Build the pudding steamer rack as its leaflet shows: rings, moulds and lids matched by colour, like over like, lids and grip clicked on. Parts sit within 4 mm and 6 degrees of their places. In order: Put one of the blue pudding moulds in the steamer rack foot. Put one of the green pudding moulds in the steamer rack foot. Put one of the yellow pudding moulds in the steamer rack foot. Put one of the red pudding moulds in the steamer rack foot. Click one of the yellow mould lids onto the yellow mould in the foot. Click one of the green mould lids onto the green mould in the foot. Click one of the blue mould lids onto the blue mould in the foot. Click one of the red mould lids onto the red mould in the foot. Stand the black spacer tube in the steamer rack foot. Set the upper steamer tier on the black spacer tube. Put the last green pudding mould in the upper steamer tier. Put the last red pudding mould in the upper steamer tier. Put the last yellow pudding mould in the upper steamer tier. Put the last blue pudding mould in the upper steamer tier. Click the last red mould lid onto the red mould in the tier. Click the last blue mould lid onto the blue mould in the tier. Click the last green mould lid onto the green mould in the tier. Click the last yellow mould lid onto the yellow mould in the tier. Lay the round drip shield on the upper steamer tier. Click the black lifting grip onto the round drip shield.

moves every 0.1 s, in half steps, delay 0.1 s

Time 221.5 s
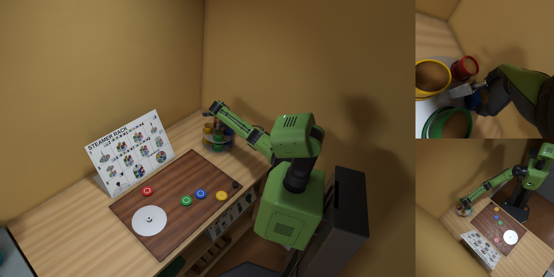C543 R539782581531594488535500594045t514515624i524575626m506575626r489543556e567738508

Rt501498500i500502500m500502500
Rt501497500i500503500m500503500
Rt500496500i500504500m500504500
Rt500494500i500508500m500508500r500498504
Rt500497500r501497506
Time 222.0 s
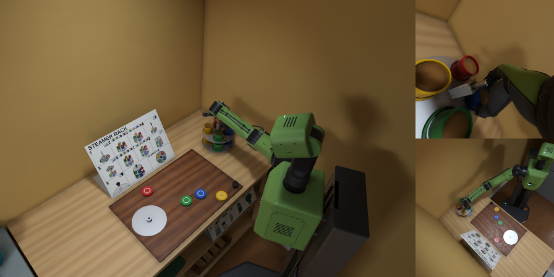C543 R539782581531595489535500594052t515511624i524578625m506579626r489543556e567738508

Rm500504499r501498508
R499500498t500501500
Rr500500504
hold
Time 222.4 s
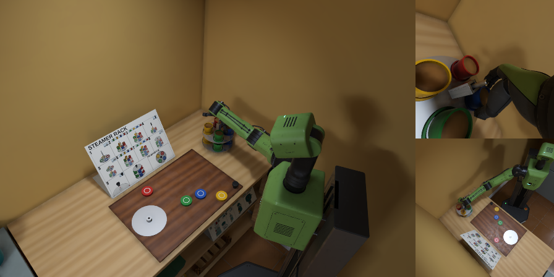C543 R539782581531595489535500594062t515508624i524585625m506585625r490540564e567738508

hold
R500482500
R500460500500502500500
R497432500500504500500
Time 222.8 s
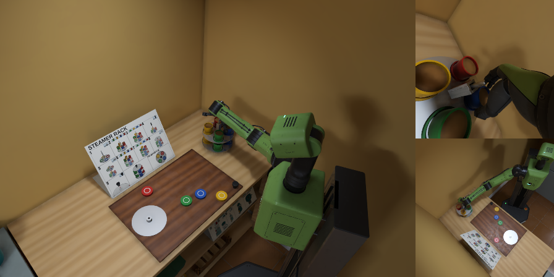C543 R539780581531594489535500594061t515509624i524585625m506585625r490540566e567738509

R488414497501500502500
R467416489501488502500
R446434480500474503500
R430468475501468504500
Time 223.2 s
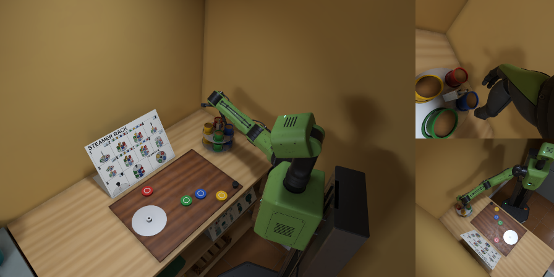C543 R534764579530595491530500595061t515509624i524585625m506585625r490540566e566733511

R424494474501466504500t500499500i499501500
R422514470501464504500
R419520467499464506500m500501500
R417524464499464506500
